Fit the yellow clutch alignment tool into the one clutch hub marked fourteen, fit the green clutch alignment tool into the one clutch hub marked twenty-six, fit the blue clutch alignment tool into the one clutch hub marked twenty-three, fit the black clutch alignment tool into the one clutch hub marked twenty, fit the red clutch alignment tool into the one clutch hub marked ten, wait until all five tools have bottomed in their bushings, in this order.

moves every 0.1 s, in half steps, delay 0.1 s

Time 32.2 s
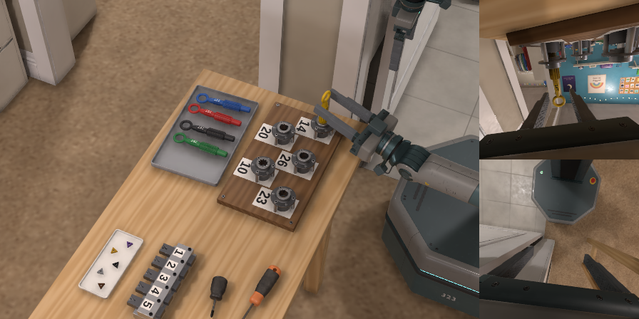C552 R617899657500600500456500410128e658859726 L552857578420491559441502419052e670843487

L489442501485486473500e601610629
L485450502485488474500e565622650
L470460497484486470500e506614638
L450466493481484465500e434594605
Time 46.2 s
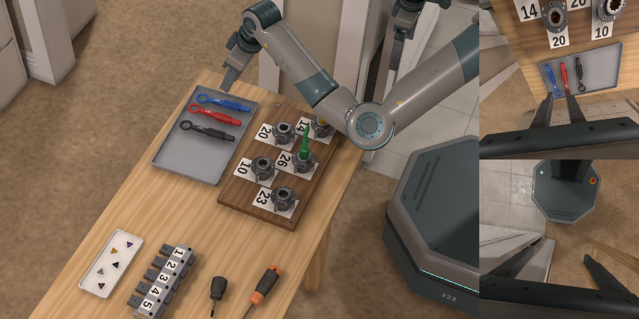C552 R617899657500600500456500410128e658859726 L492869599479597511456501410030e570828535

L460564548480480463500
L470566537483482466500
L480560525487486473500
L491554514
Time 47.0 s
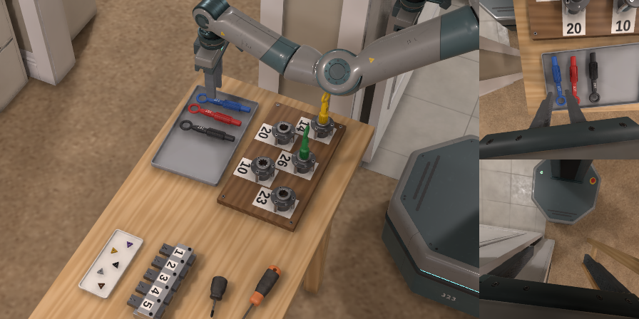C552 R617899656500600500456500410128e658859725 L486884606500600500466500406030e560823563

hold
L502498501
L502506499
L503528497
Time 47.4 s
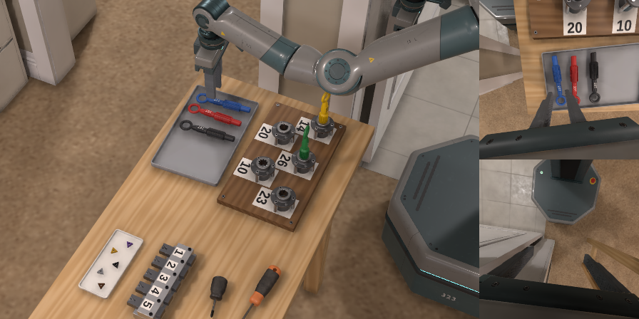C552 R617899657500600500456500410128e658859725 L486884606499600500466500406030e560823563

L503550497501498498500
L502558499
L502548501
L504528501
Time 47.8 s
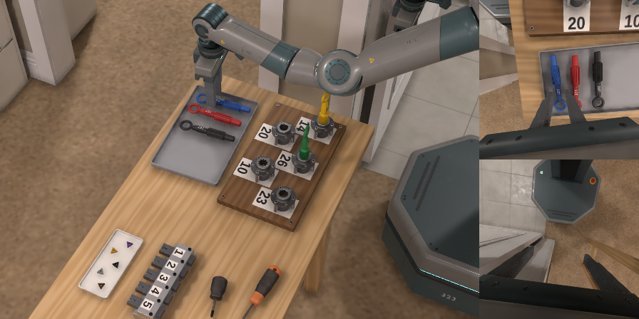C552 R617899657500600500456500410128e658859725 L486893605501600501467501405030e561825565

L504510501
hold
L502498501499500502470
hold
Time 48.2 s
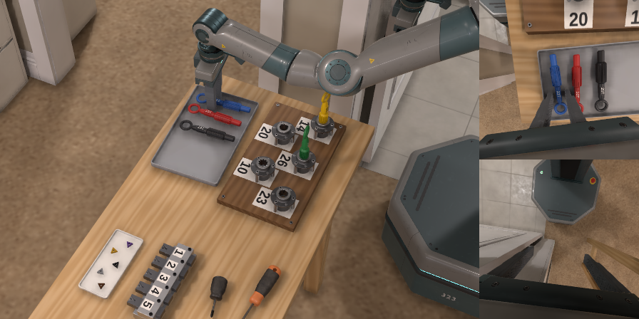C552 R617899657500600500456500410128e658859725 L486894605500600500467500406014e562826565

hold
hold
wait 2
L505474497501500504500
L507450492499498510500
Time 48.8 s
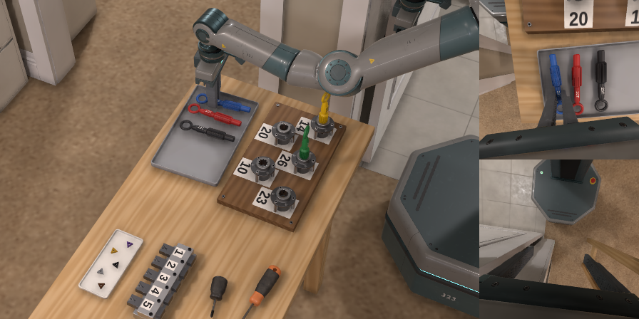C552 R617899657500600500456500410128e658859725 L486894605500600500467500406012e562826565

L510422480500494521500
L516410467501490532500
L525406451500486540500
L531406440502486542500
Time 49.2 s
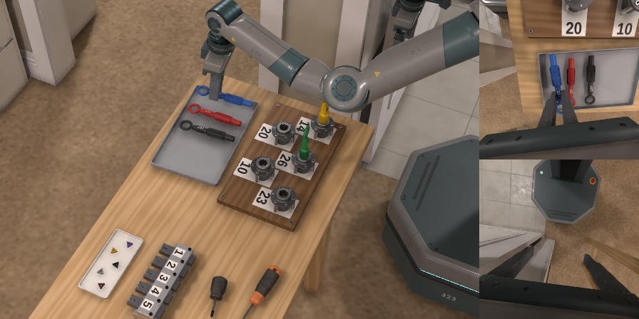C552 R617899657500600500456500410128e658859725 L488879599480598499473494404012e566829550

L536410430501486544500
L539418422501486544500
L542426417499484546500
L543432413499484546500e563492377
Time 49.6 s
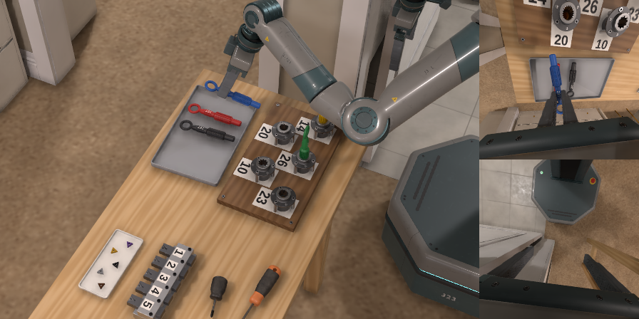C552 R617899657500600500456500410128e658859726 L494866586455589497484489402012e575832529

L546438410499484546500
L548444406501486546500
L548448404501486546500
L549450402501486546500
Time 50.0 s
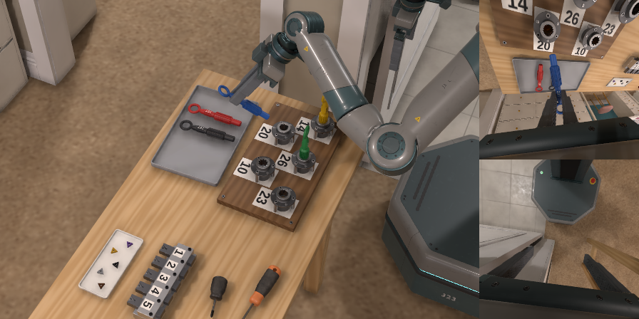C552 R617899657500600500456500410128e658859726 L501858573436577493494487401012e587828508

L549452400499486546500
L549456400499484546500
L549458400499484546500e577416398
L551462401499484546500e558378407
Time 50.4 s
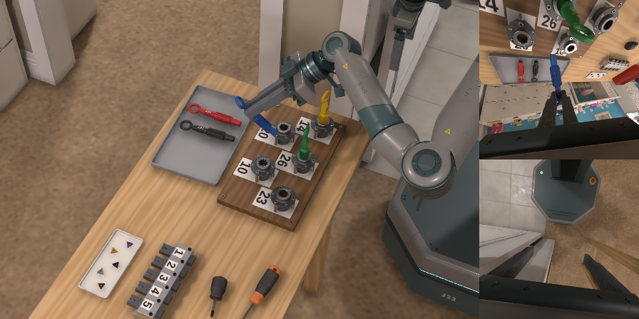C552 R617899657500600500456500410128e658859726 L509851556419558487507487401012e602819489

L551464401499486546500e543358421
L553470401499486546500e526358443
L551476401499486546500e514374462
L551480401501486546500e501398482
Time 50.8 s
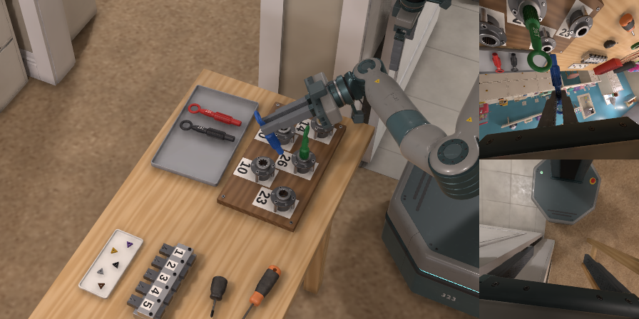C552 R617899657500600500456500410128e658859726 L517846539408535480518490402012e607795478

L548486406501486546500
L545498413501484546500
L536514431499484544500
L528532450500486540500
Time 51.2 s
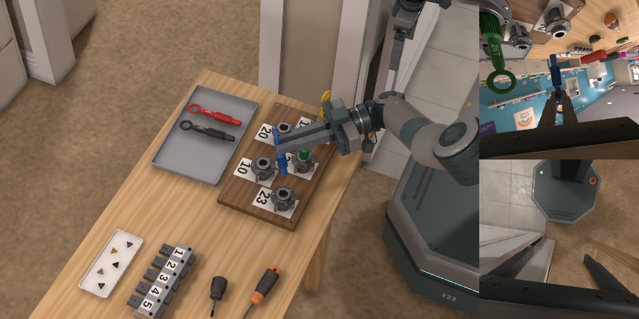C552 R617899657500600500456500410128e658859726 L523845524404510473527496404012e609790476

L520542470500490527500
L512544487500496515500
L507530498
hold
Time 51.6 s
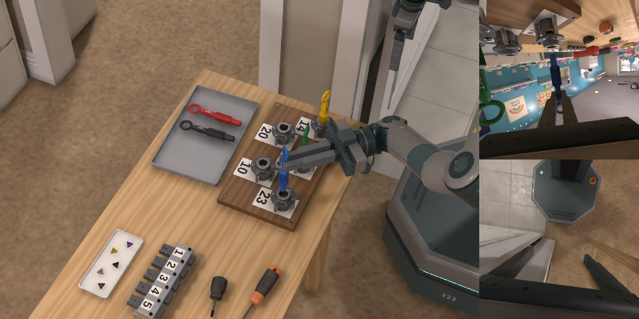C552 R617899656500600500456500410128e658859726 L526853520405499469531499405012e617807476

hold
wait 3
L504500499
L505502497502500501500
L507506498
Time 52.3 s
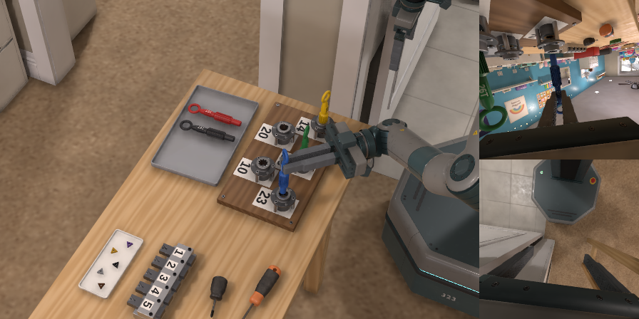C552 R617899657500600500456500410128e658859726 L526853520405499469531499405012e617807476

L504510499
L504512501
L502512501
L502512501
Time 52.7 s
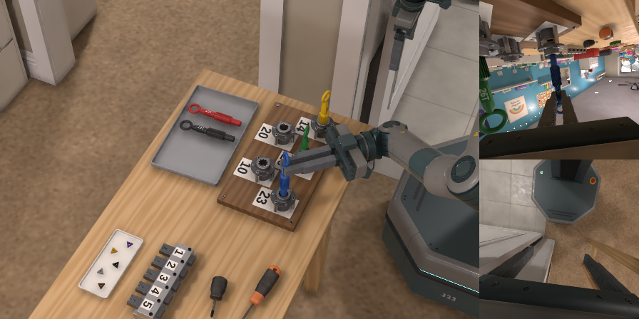C552 R617899657500600500456500410128e658859726 L526856520405499469531500405012e618809476

L502512501
L504512501
L504512501
L504512501
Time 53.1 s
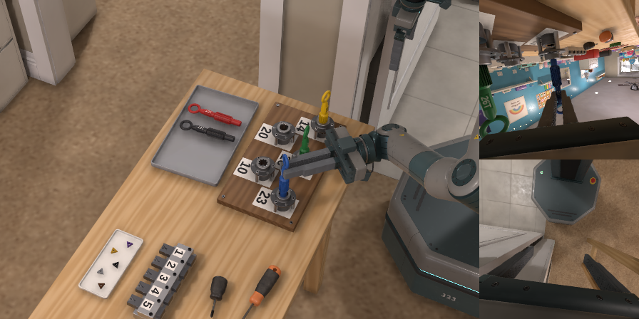C552 R617899657500600500456500410128e658859726 L526858520405499469531500405012e619812477

L502512501e501512504
L502512501e501512504
L502512501e501512504
L504512501
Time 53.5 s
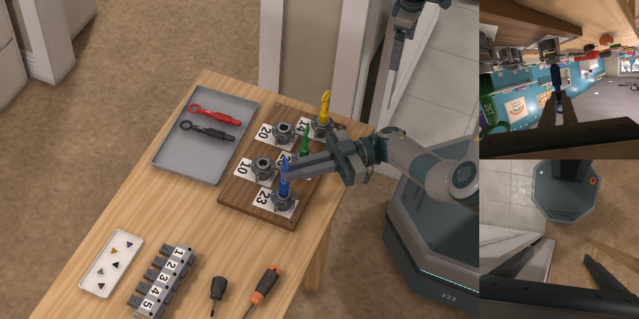C552 R617899657500600500456500410128e658859726 L526861520405499469531500405012e620814477

L504512501
L504512501
L502514501
L502512501
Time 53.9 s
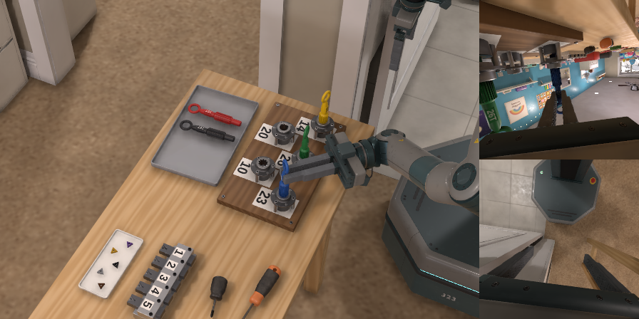C552 R617899657500600500456500410128e658859726 L526863520405499469531500405012e621816478

L502512501
L502512501
L502512501
L502512501
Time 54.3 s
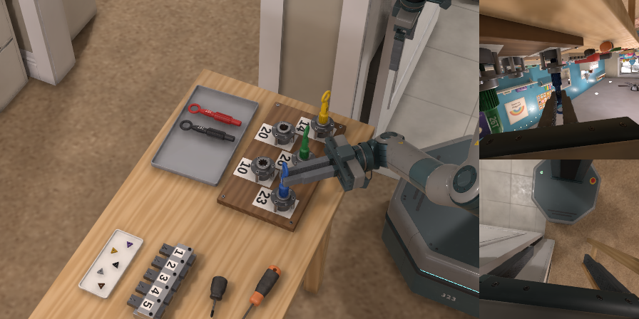C552 R617899657500600500456500410128e658859726 L526866520405499469531500405012e621818478

L502504501
L502500501
L502498499
hold
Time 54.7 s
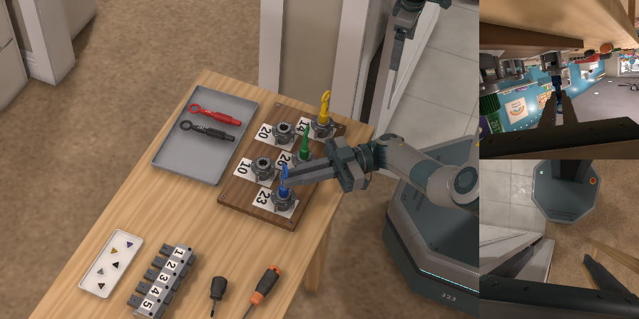C552 R617899657500600500456500410128e658859726 L526866520405499469531500405012e622819479

hold
L502496501
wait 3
L502496501500500500540
hold
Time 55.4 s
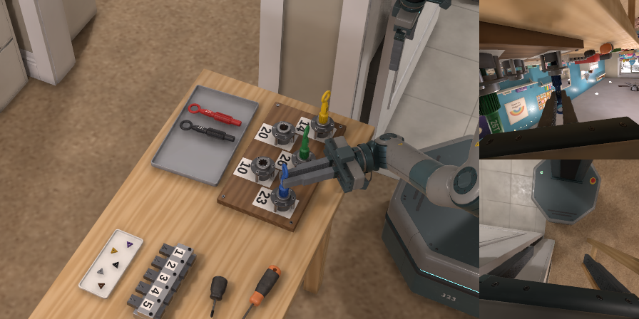C552 R617899657500600500456500410128e658859726 L526866520405499469531500405021e622819478

hold
L504498501
hold
L504486501501498498500
L502468501500494492500
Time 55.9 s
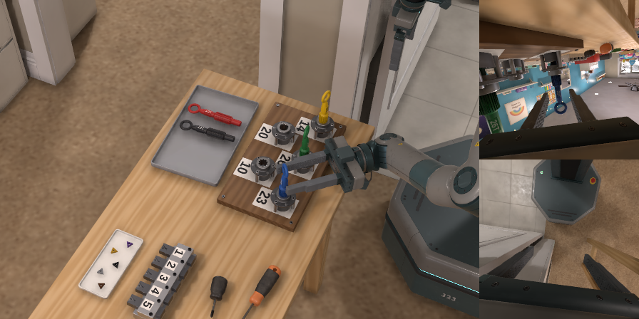C552 R617899657500600500456500410128e658859726 L526866520405500469531500405052e622818478

L500444500501490482500
L497428503501486469500
L493420510503482461500
L485422521505482457500
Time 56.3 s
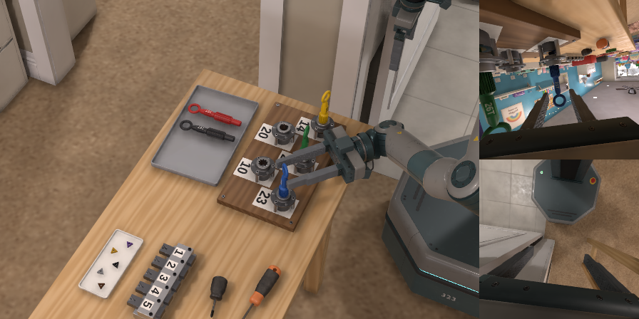C552 R617899657500600500456500410128e658859726 L525856520408513462537496407052e615807477

L477436535508482454500
L464450548510484455500
L455470559512488455500
L447488570513492458500
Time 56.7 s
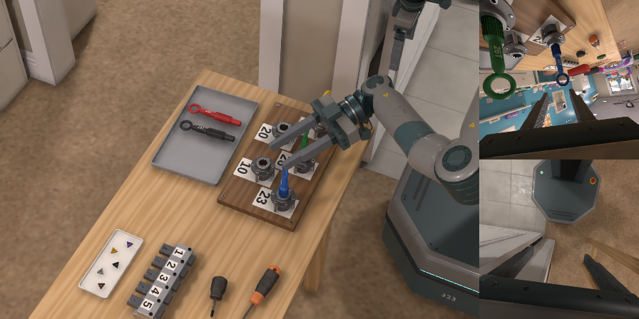C552 R617899657500600500456500410128e658859726 L521848526418535455544490411052e608809481

L441502576515498459500
L436514585517502457500
L431520588517506457478
L431526590517510457500
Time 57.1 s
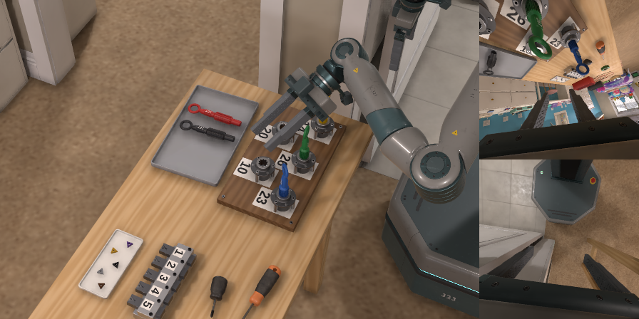C552 R617899657500600500456500410128e658859726 L511849538430558457543486411052e597824496

L434530586517514457500
L437532583519520458500
L441534578519524460500
L444534575516526461500
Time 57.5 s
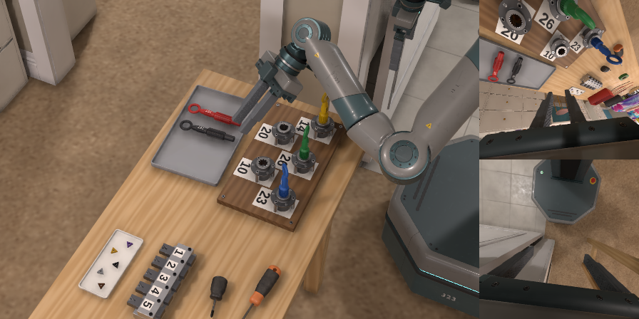C552 R617899657500600500456500410128e658859726 L499854552445577469533486407030e585829511

L447536572516528463500
L450536568513530464500
L453538565512532466500
L454540561510534467500
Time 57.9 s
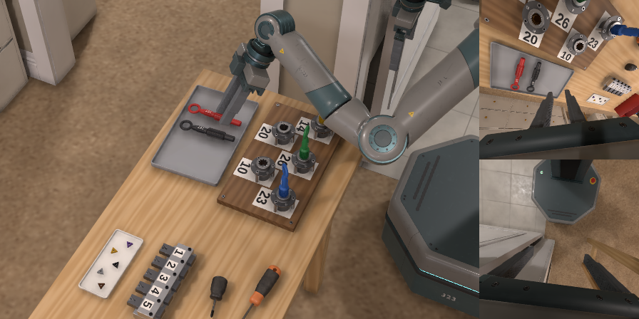C552 R617899657500600500456500410128e658859726 L490861564460590483514488402030e576828523

L457540558510534467500
L460544555508536467500
L463546552507536469500
L467550546506536468500
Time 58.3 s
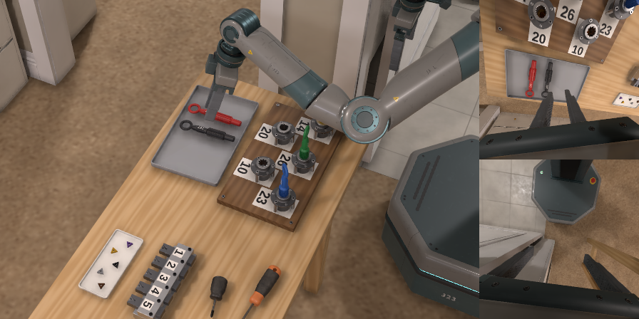C552 R617899657500600500456500410128e658859726 L482868573477597495492493401030e567825536

L471550539503536470500
L477550533502534471500
L484550524501530475500
L491548514498520485500
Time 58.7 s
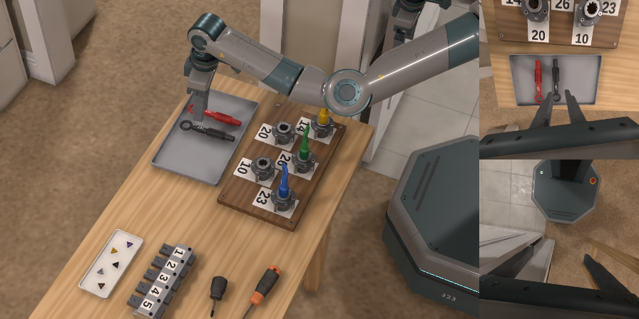C552 R617899657500600500456500410128e658859726 L477877580495600500471499404030e560818552

L498542508498512493500
L501526502
hold
hold
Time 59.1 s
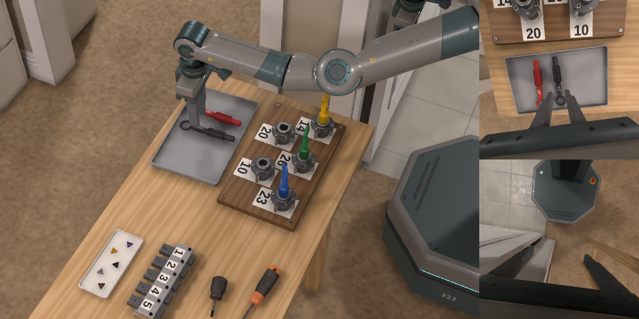C552 R617899657500600500456500410128e658860725 L476884582500600500464500407030e558817557

L502498499
hold
L504498499500500500500
hold
L504514499
L504536499
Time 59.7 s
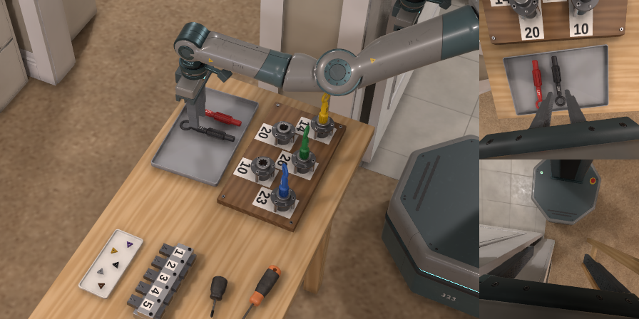C552 R617899657500600500456500410128e658860725 L476885581500600500464500407030e558817557

L504552499500502500500
L504552501
L504536501
L504518501
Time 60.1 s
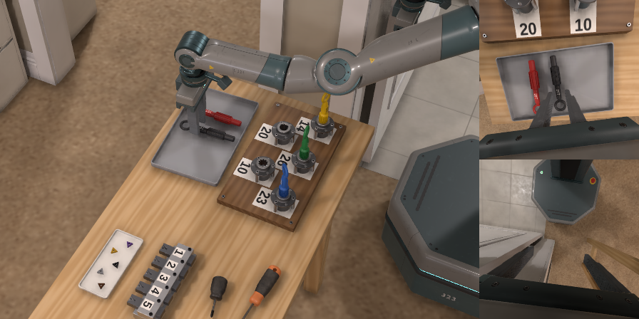C552 R617899657500600500456500410128e658860725 L476893581500600500463500407030e559819560

hold
L504498501500500500470
hold
hold
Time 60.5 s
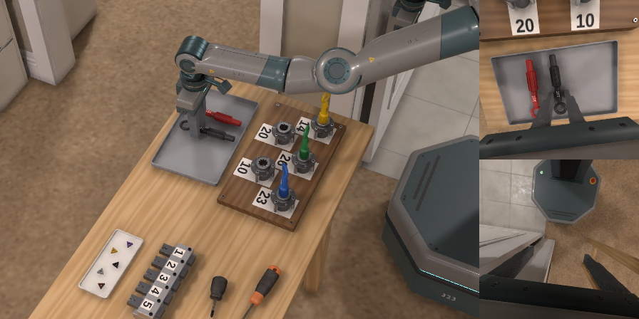C552 R617899657500600500456500410128e658860725 L476894581500600500463500407013e559819561

hold
L504496499
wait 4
L506496502
hold
hold
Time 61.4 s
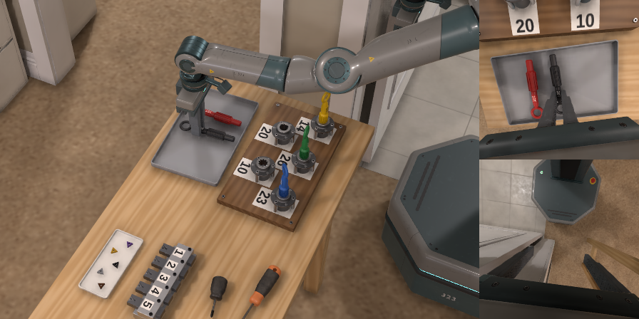C552 R617899657500600500456500410128e658860725 L476894581500600500463500407012e559819561

hold
L506474500501500504500
L508454500503500511500
L511436497508500521500
L515432498512500529500e541536393
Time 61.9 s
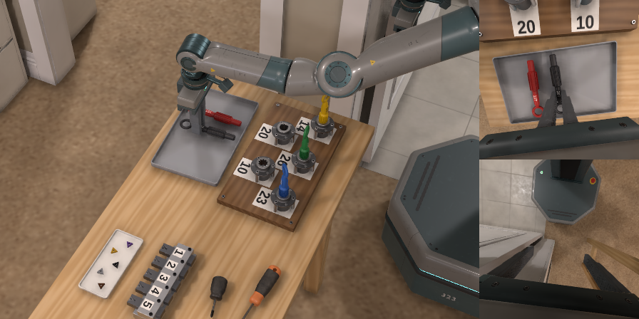C552 R617899657500600500456500410128e658860725 L477889581495600501463499407012e561822553

L522426496514498536500
L530420499517498541500
L539414497518500543500
L545414495518500545500
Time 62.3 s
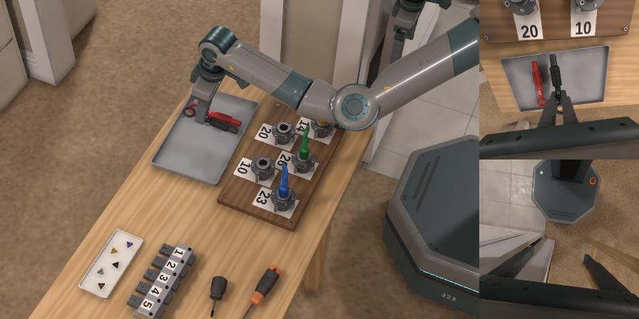C552 R617899657500600500456500410128e658860726 L481877581473596509464499407012e571828532

L552416493518500545500
L559422493518500545500
L563426492519500546500
L567430491519500546500
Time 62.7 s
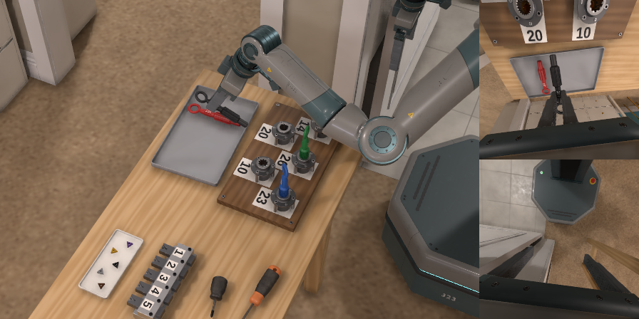C552 R617899657500600500456500410128e658860726 L488865579452586517465499406012e585831513

L572434491517500547500
L576440492517500547500
L580444491517500547500
L582448492517500547500
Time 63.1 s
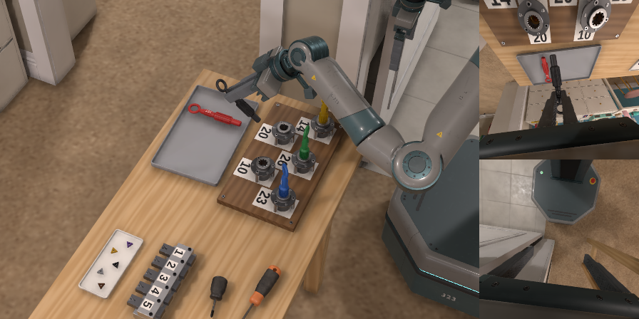C552 R617899657500600500456500410128e658860726 L501854577429565525466499406012e601831496

L585450490517500547500e627542453
L585456490517500547500e640564474
L586462486517500547500e656584495
L584470486517498547500e667596514
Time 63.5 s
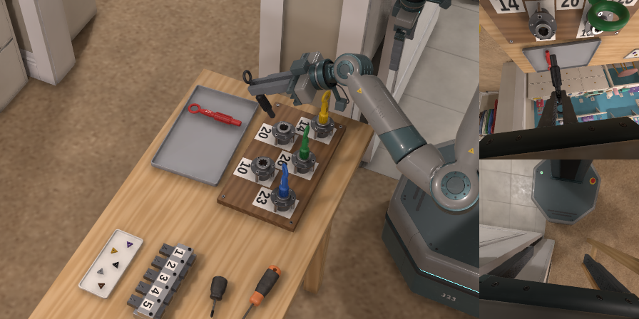C552 R617899657500600500456500410128e658859726 L515847576415542531465500406012e623839490

L576482485516498549500e676606539
L565496486516498549500
L547514489515498546500
L534530492514498542500
